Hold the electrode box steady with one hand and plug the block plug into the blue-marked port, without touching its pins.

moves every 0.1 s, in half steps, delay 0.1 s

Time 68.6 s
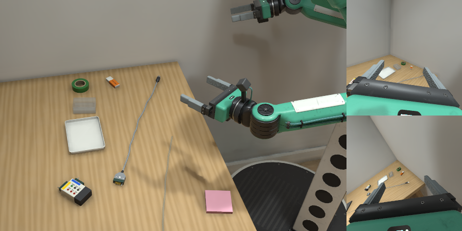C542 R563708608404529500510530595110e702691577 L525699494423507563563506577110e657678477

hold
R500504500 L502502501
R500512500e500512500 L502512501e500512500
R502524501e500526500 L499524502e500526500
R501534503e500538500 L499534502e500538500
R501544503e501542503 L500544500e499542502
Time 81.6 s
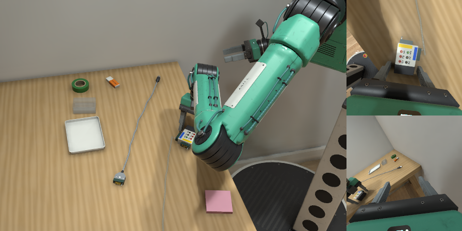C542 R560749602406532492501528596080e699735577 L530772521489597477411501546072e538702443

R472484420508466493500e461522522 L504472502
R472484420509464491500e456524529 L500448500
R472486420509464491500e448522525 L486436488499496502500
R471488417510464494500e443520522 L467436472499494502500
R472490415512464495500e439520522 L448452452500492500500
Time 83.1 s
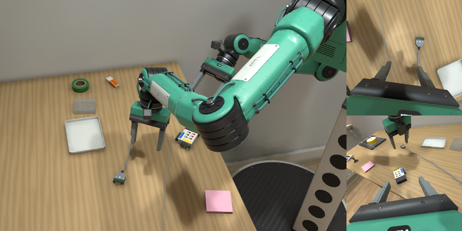C542 R535748536452556432420504560080e645744599 L489754485492596473404500528072e535664426

R488538458507474504500e432486552 L434516436499492502500
R493536471505482503500e452490536 L451522452499494502500
R495532484504490502500 L470524471499496502500
R499518493500494500500 L490514485
hold
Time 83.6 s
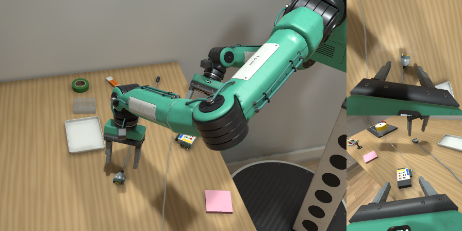C542 R532758527464559428411500545080e634742606 L475760472493596472403500522072e535665426

hold
L504498502
hold
hold
R503498499
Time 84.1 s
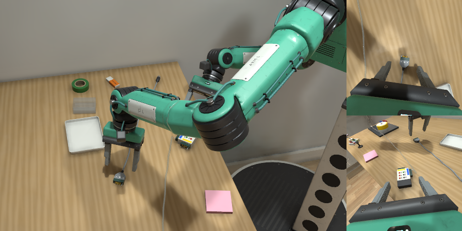C542 R532758527464559428410500545080e634742606 L475760472493596472403500522072e535665426

R504496500
hold
hold
hold
R501516494 L500512496500500500488
R500532487e496498495 L497528492
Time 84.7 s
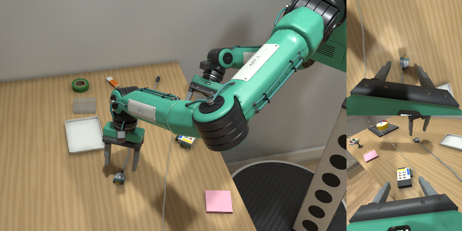C542 R532758527464559428411500545080e634742606 L475760472493596472403499522072e535666426

R498546478e483494511 L498544487500498500500
R493552478e476492515 L497548489500498500500
R494544486e480494508 L497538492
R497524492e486494506 L500522496
R502508496e490496506
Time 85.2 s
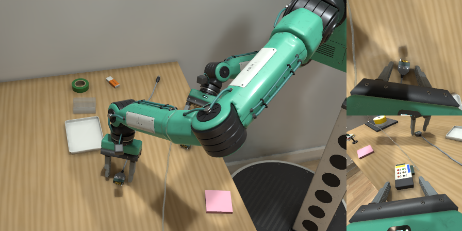C542 R531770522464559428411500545080e631741608 L473771469494596472402500522060e535673428

Re495498502
hold
L502498501
hold
hold
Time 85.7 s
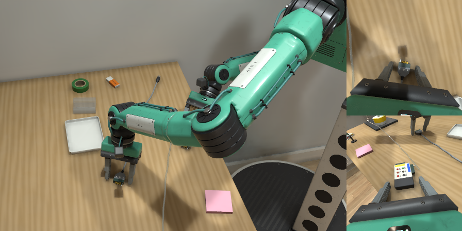C542 R531771521464559428411500545080e630741609 L474772469494596472402500522060e535673428

R502498501500498500460 L504496502500500500460
R502498501500498500460 L504496502500500500460
R503498499500500500460 L502498501500500500460
R503498499499502502460 L502498501500500500461
R503498499499500502490
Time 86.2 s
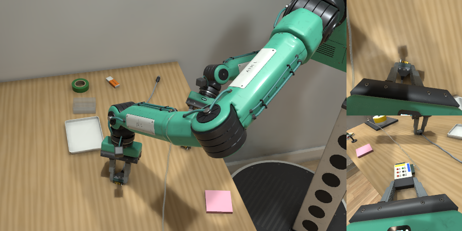C542 R531771521464559427410500544049e630741609 L474772469494596472402500522032e535673428

R504498502500500500490
R502498501500500500490
R502498501
hold
L503498499
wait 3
L504490502500492500500
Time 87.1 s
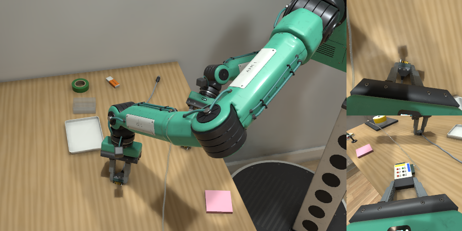C542 R531771521464559427410500544049e630741609 L474772469494596472402500522032e535673428

L506480505500482500500
L511476510500472500500
L517476516500466500500
L519478524500464500500
L523480530500462500500
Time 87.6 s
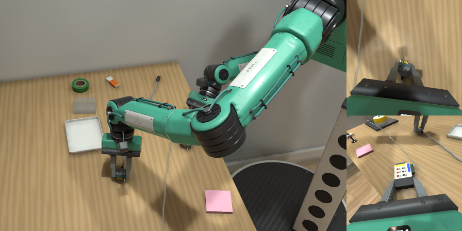C542 R531771521464559427410500544049e630741609 L476767472501596471400500496032e534673429

L527484535500462500500
L530486538500462500500
L531488544500462500500
L535488550500462500500
L537490554500464500500
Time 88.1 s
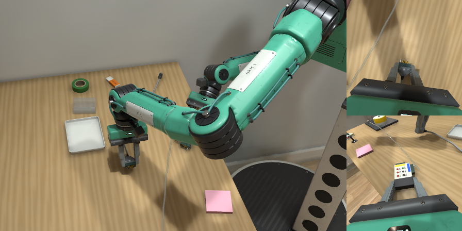C542 R531771521464559427410500544049e630741609 L483764482510596473407500464032e534678431

L538494556500464500500
L538496561501462498500
L541498564501462498500
L543500568500462500500
L547504570500462500500
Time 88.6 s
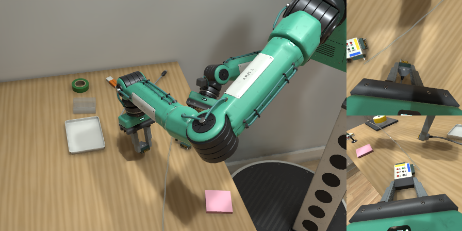C542 R531771521464559427410500544049e630741609 L493763498519596478425500434032e533688437

L548506573502464501500
L549510573502464501500
L549514566500466500500
L545518553501472498500
L540520532501484498500
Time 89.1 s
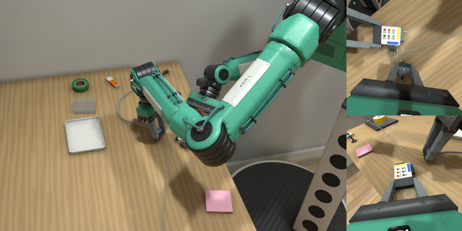C542 R531771521464559427410500544049e630741609 L506766517525596485450500413032e535700444

L530518516502492501500
L518510505
L508502502500500500500
hold
hold
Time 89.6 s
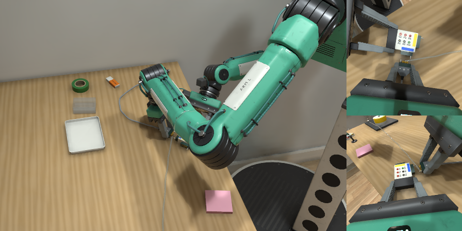C542 R531771521464559427410500544049e630741609 L510770520526596487455500411032e536702445

R502500501 L506500497
L512500495
L512500495
L509498496
L508498497
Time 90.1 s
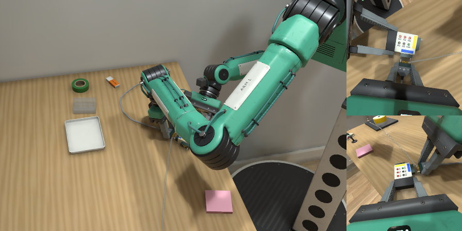C542 R531771521464559427410500544049e630741609 L512770519526596487455500411032e537701443

hold
hold
hold
L503498499
L505496498499500502500
R502502501 L508496497
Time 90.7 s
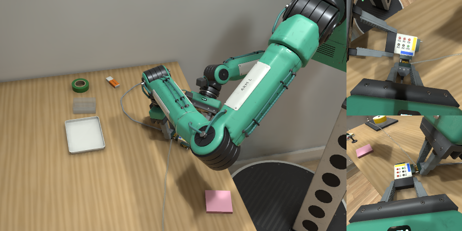C542 R531771521464559427410501544049e630741609 L513770519526596487455500411032e537701443

R502502501502502501500 L508498497500500500500
R498500504502504501500 L511500497499500497500
R495500506501506503500 L514500496
R492500507501508503500 L514500494499498497500
R490500511503508504500 L517500493498496495500
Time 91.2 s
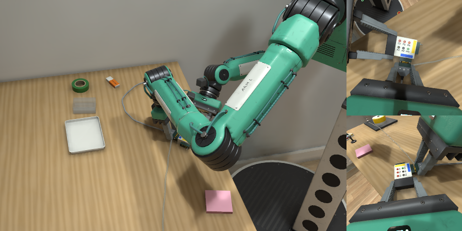C542 R531771521464559428411501545049e630741608 L514770518526596487456500410032e538701442

R489500512503510504500 L519500494
R486500513 L520500492
R486500513503510504500 L522500493498506495500
L521500495497512494500
L518500496498510495500
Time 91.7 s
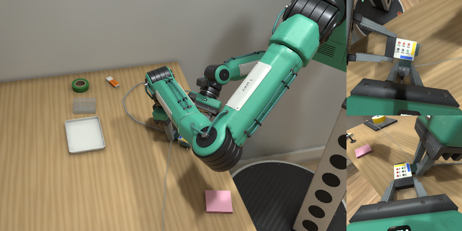C542 R531771521463559428411500546049e631741608 L515770518526596487454500411032e538700442

L518502496498504495500
L517502493497496494500
L517502493497490494500
L517500493498492495500
L516500495
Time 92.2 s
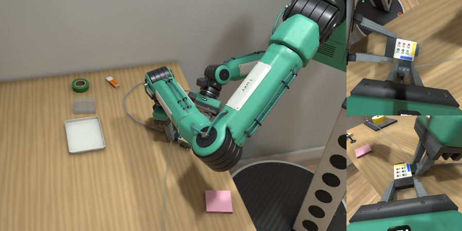C542 R531771522463559428411500545049e631741608 L515770517527596488458500409032e538700441

L516502495498502495500
L515502497498506495500
hold
L516502495497504496500
hold
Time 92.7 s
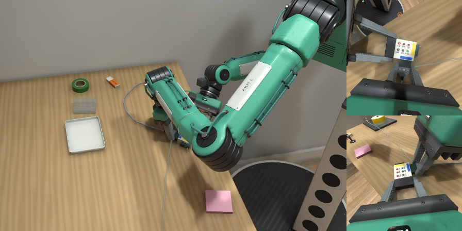C542 R531771522463559428411500546049e631741608 L515770517526596487456500410032e538700441

hold
R492500507501506503500 L513500498497502496500
R498500504502502501500 L508500497498502499500
R503500499500498500500 L503498499500502500500
R506502497500494500500 L500498500501500503500
L499498502
hold
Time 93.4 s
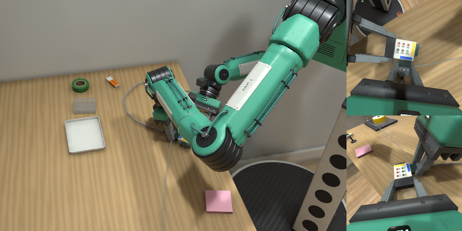C542 R531771522464559427410500544049e630741608 L515770517526596487456500410032e538700441

hold
R503500499500500500500 L502498501500502500500
hold
hold
R503500499500498500511 L502498501500500500510
hold
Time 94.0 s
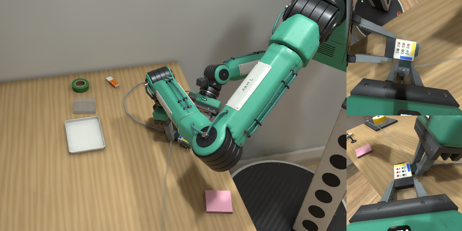C542 R531771522464559427410500545049e630741608 L515770517526596487455500410042e538700441

hold
R503498499
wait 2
R504496502 L502494501
R505480507 L502476501
R509460514 L499454502
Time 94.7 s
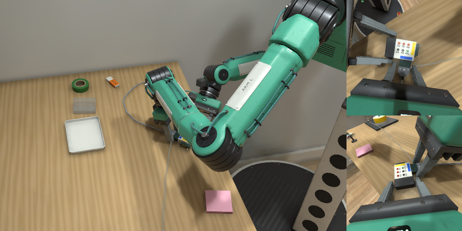C542 R531771522465559427410500544060e631741609 L515769517526596487455500411042e538699441

R512440520e500500521 L495432504
R515430524e498498526 L493416505
R516426529e498498526 L491412504
R517430532e500498522 L493414505
R516444526e499498520 L495430506e478468500
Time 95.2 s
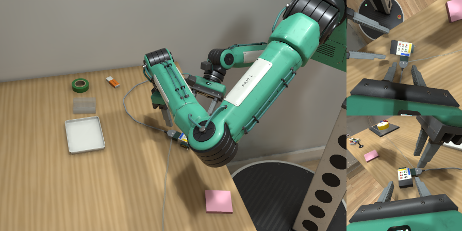C542 R534754528464559427410500544060e631741615 L513750518526596487455500411042e533693440

R512460520 L495450504e476464499
R508478511 L499474502e485478499
L500490500
hold
hold
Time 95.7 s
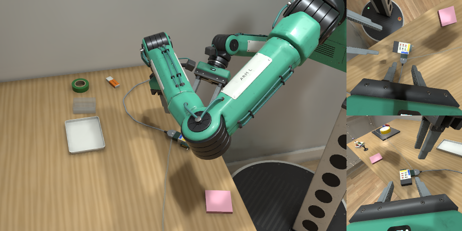C542 R536747532465559427410500544060e631741617 L512741519526596487455500411042e530687439

hold
hold
hold
R503498499
hold
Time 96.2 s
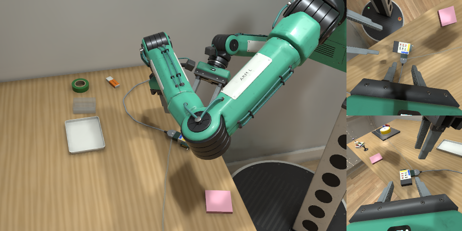C542 R536747532465559427410500544060e631741617 L512741519526596487455500411042e530688439

hold
hold
hold
hold
hold
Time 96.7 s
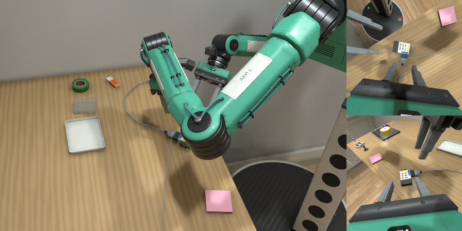C542 R536747531465559427410500544060e631741617 L512741519526596487455500411042e530688439

done
